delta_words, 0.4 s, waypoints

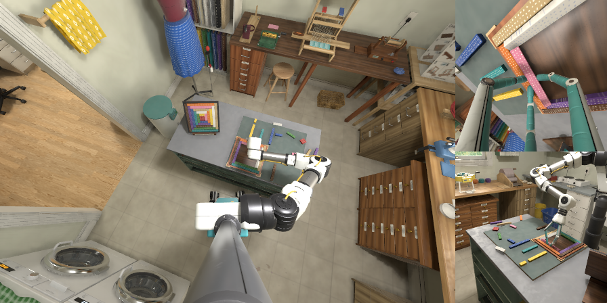R 187 1124 492, 9 93 37, -97 16 -16, 21, tips 0 -16 198, 18 10 200, -13 6 199. Base. Camera 1165, 0 93 36, 100 0 0

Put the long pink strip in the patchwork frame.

R right 1 down 2 away 2 tipright 2 open 3t500499500i501500500m499501500 B500500500
